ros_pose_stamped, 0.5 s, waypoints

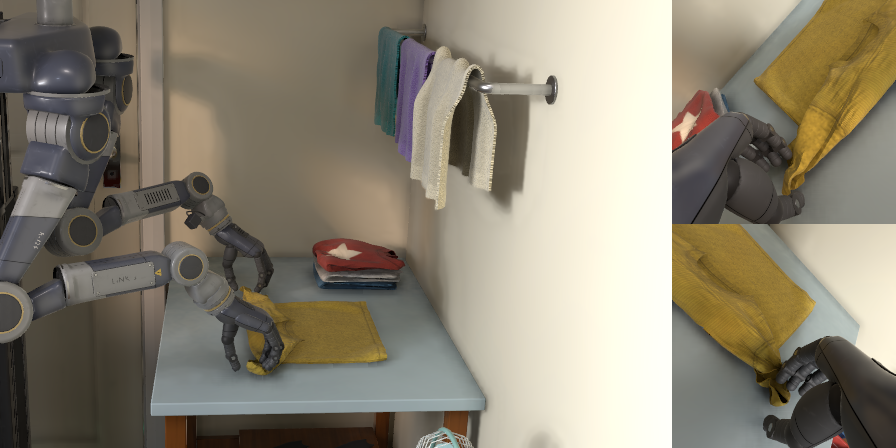R 374 -165 26, 5 1 -100, 97 25 5, 36, tips 15 21 124, 21 72 125, 4 72 126, -13 72 121, -28 74 109. L 377 210 27, 5 -1 -100, -96 27 -5, 36, tips 15 -21 124, 21 -72 125, 4 -72 125, -12 -72 121, -27 -74 109. Base. Camera 312 -1672 740, 13 95 -29, 99 -12 5
right_pose: {position: {x: 0.3735, y: -0.1653, z: 0.0261}, orientation: {x: 0.612, y: 0.791, z: 0.020, w: 0.014}}
right_gripper: {position: 0.0363}
right_thumb: {thumb_x: 0.0149, thumb_y: 0.0210, thumb_z: 0.1244}
right_index: {index_x: 0.0212, index_y: 0.0722, index_z: 0.1249}
right_middle: {middle_x: 0.0039, middle_y: 0.0723, middle_z: 0.1255}
right_ring: {ring_x: -0.0127, ring_y: 0.0722, ring_z: 0.1214}
right_little: {little_x: -0.0276, little_y: 0.0744, little_z: 0.1089}
left_pose: {position: {x: 0.3769, y: 0.2105, z: 0.0271}, orientation: {x: -0.605, y: 0.795, z: -0.020, w: 0.018}}
left_gripper: {position: 0.0364}
left_thumb: {thumb_x: 0.0148, thumb_y: -0.0210, thumb_z: 0.1241}
left_index: {index_x: 0.0209, index_y: -0.0723, index_z: 0.1252}
left_middle: {middle_x: 0.0041, middle_y: -0.0724, middle_z: 0.1248}
left_ring: {ring_x: -0.0125, ring_y: -0.0718, ring_z: 0.1212}
left_little: {little_x: -0.0275, little_y: -0.0740, little_z: 0.1094}
base: {forward: 0.0000, left: 0.0000, turn_left: 0.000}

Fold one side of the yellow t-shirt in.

right_pose: {position: {x: 0.3739, y: -0.1720, z: 0.0330}, orientation: {x: 0.612, y: 0.790, z: 0.020, w: 0.014}}
right_gripper: {position: 0.0353}
right_thumb: {thumb_x: 0.0148, thumb_y: 0.0212, thumb_z: 0.1245}
right_index: {index_x: 0.0211, index_y: 0.0719, index_z: 0.1251}
right_middle: {middle_x: 0.0040, middle_y: 0.0727, middle_z: 0.1256}
right_ring: {ring_x: -0.0126, ring_y: 0.0721, ring_z: 0.1213}
right_little: {little_x: -0.0275, little_y: 0.0748, little_z: 0.1088}
left_pose: {position: {x: 0.3775, y: 0.2163, z: 0.0336}, orientation: {x: -0.605, y: 0.795, z: -0.021, w: 0.017}}
left_gripper: {position: 0.0356}
left_thumb: {thumb_x: 0.0148, thumb_y: -0.0212, thumb_z: 0.1242}
left_index: {index_x: 0.0208, index_y: -0.0724, index_z: 0.1248}
left_middle: {middle_x: 0.0040, middle_y: -0.0718, middle_z: 0.1248}
left_ring: {ring_x: -0.0133, ring_y: -0.0714, ring_z: 0.1220}
left_little: {little_x: -0.0276, little_y: -0.0746, little_z: 0.1093}
base: {forward: -0.0001, left: 0.0001, turn_left: 0.000}
